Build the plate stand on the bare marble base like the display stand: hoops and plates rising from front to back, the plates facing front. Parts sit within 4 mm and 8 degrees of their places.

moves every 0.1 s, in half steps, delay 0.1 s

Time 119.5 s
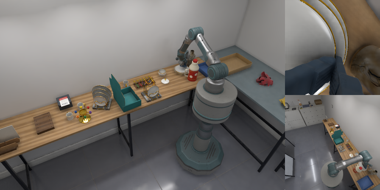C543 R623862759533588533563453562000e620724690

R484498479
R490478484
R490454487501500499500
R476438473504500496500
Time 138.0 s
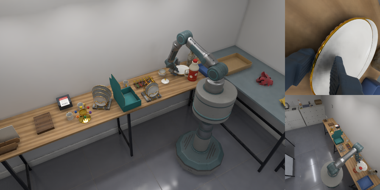C543 R599862735545577545555436554029e595726675

hold
hold
hold
R501476499
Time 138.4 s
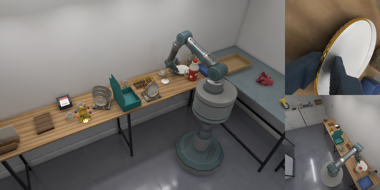C543 R599861736546576546554435553015e594726675

R503452500
R504436499
R503434497
R497428500499502504500
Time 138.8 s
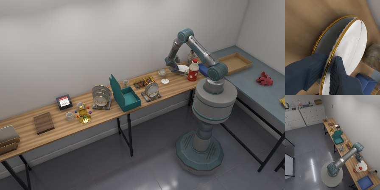C543 R599854736546575546554434553009e596720673

R486424500501504507500
R459416496509510517500
R432414487515516525500
R415418474517524532500
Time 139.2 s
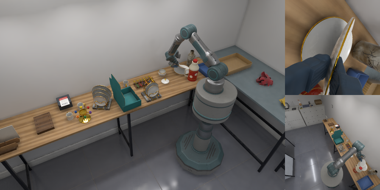C543 R595839736543577547560437550006e600708667

R410428460515530534500
R418434442512536534500
R431438427505540532500
R442440415500542530500
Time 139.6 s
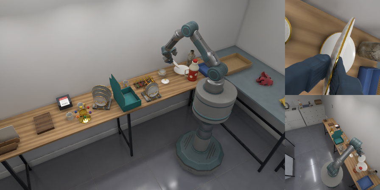C543 R577824729534582547582450529006e599697656

R448442407496542529500
R451442401493544527500
R452442400492544525500
R447440402493544523500
